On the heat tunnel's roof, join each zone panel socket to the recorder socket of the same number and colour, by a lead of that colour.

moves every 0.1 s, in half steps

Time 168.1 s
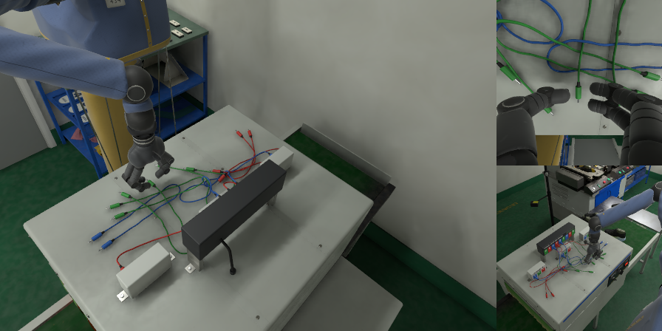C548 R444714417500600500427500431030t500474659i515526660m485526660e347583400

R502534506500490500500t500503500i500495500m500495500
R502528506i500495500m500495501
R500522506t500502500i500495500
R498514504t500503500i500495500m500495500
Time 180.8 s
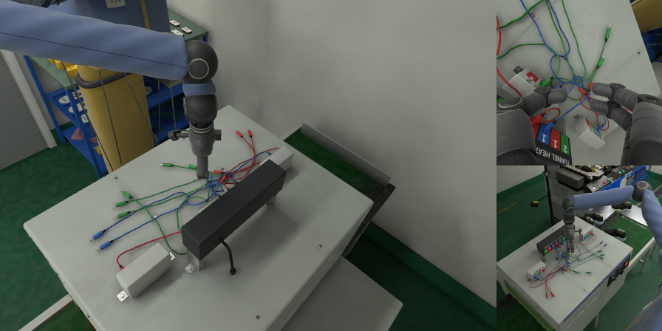C548 R485686414500598522493478597036t500470659i515528660m485529660e379578404

R521464541496410502500e587424546
R521468537496412500500e583410556
R525468537496410498500e582398568
R525474539496408498500e574414566
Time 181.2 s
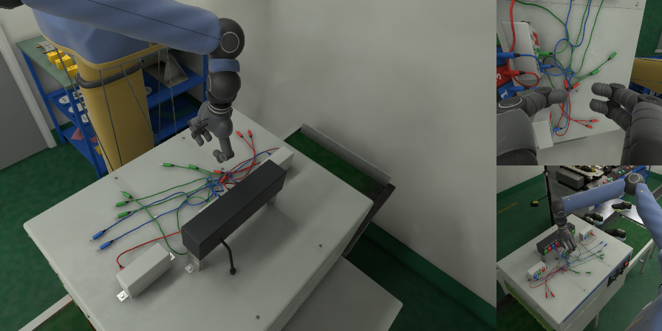C548 R489679421488598515435481573036t500470659i515528660m485529660e396560415

R527484541496408498500e565440556
R527500541498408496500e557464545
R521520533498410496500e543492525
R515534526498408496500
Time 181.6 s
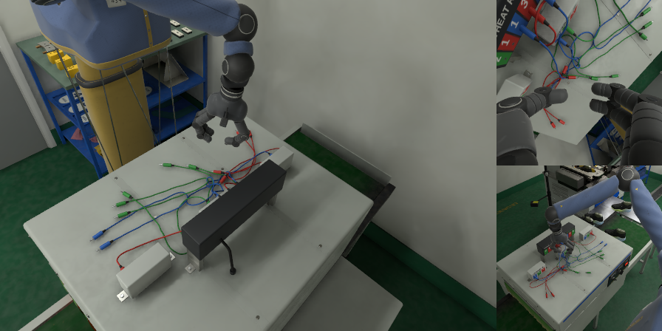C548 R495679430484599502402484509036t500470659i515528660m485528660e407550425

R508544518500408496500
R506548516500408496500e512516498
R502552512502408494500e499536480
R498558508502408496500e489552466
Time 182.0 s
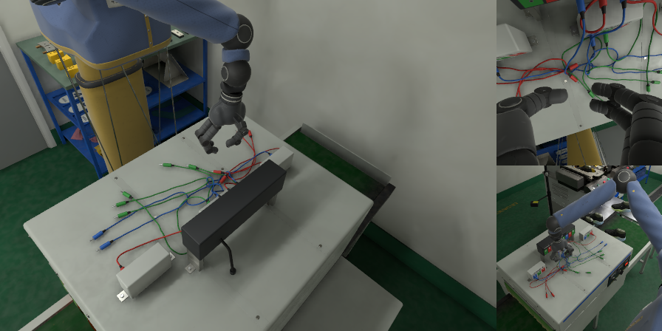C548 R497690432489599492417486445036t500470659i515528660m485528660e409553425

R498560504502412496500e483570456
R498568502502414496500e487564464
R498568502502434498500
R500560504502458498500
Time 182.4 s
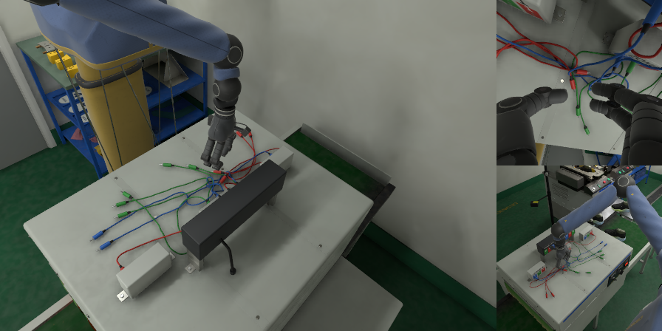C548 R497704432496599490461489408036t500470659i515528660m485528660e408563419

R500544506500480498500
R500528504
R500514504
hold
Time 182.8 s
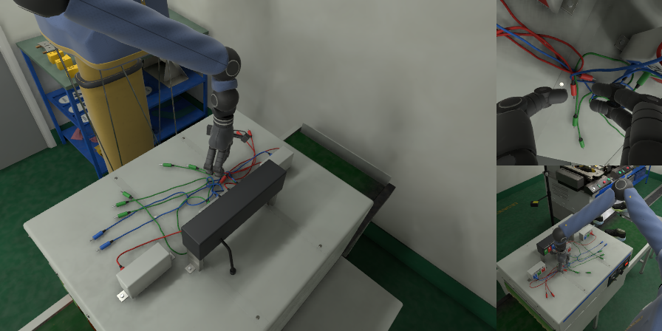C548 R497711432498599490470489405036t500470659i515528660m485528660e409568417

hold
hold
R500498504
hold
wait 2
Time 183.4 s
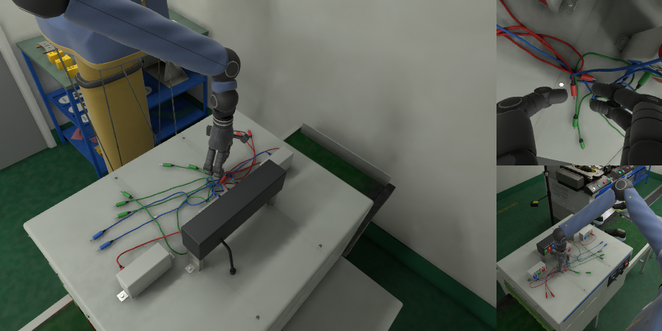C548 R497712432498599490469490405036t500470659i515528660m485528660e409568417

R500500506498496496500t500507500i500492500m500492500e492514490
R500504508494492490500t500512500i500488500m500488500e482524482
R500510510492488488500i500488500m500488500e473536475
R500514510492488488500t500508500i500495500m500495500e477534479
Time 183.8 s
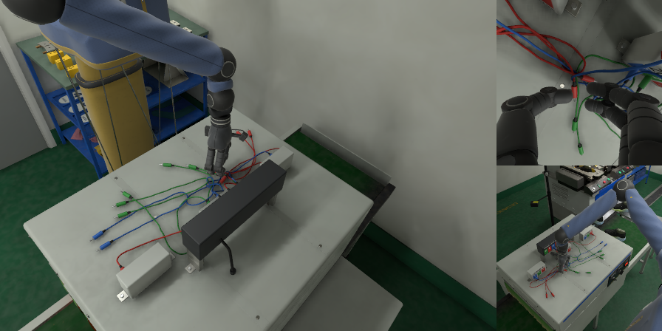C548 R497713433504599486474488404016t500480659i515519660m485519660e405571414

R500514510492488488500t500495500
R502514508492490488500t500500498i500495498m500496498
R500516508494494492500t500501500i500498500m500498500e492526488
R500516506498496496500t500505498i500496498m500496498e490536484
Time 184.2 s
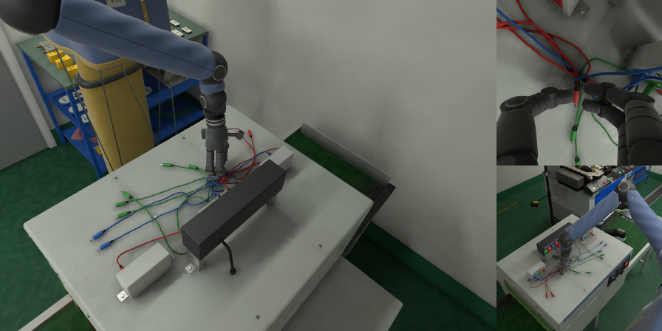C548 R498716433512598482479485403013t500480658i515515660m485515659e403575412

R500516506t500511495i500492496m500492496e490540484
R500512502t500501500i500499500m500499500e492538486
R498510502t500504498i500497499m500497499e498528492
R500504504t500496503i500505503m500504503e500516496
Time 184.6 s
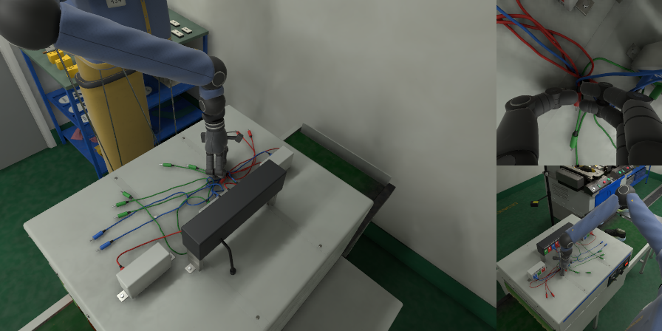C548 R498720434513598482480485403002t500486656i515511658m485511658e401581410

R502502510502506498500m500505503
R502500514504512498500t500497503
R502502514506514498500m500504502
R502506514506514498500m500502502
